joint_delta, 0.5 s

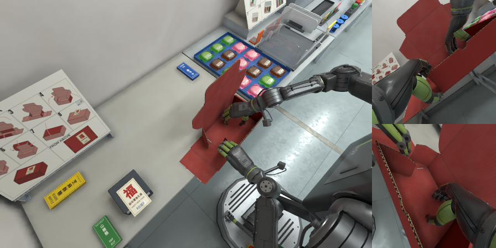R joints 51 36 -80 105 39 -51 31, 444 -45 797, 0 1 -100, 73 68 1, 53, tips 16 14 124, 21 81 126, 4 82 125, -12 83 121, -28 85 109. L joints -15 28 -44 128 132 53 -118, 352 91 821, 52 -6 -85, -84 9 -53, 60, tips 15 -9 124, 20 -84 125, 4 -84 125, -12 -85 122, -28 -87 109. Torso joints 435. Base. Camera 249 422 1597, 37 -31 -87, -64 -77 0

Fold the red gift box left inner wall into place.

R493498493489496503497519t499486500i501505500m500504501r500500500l500500500 L502341436473406647456501t500500500i501499501m500500500r500500500l500500500 B500500500
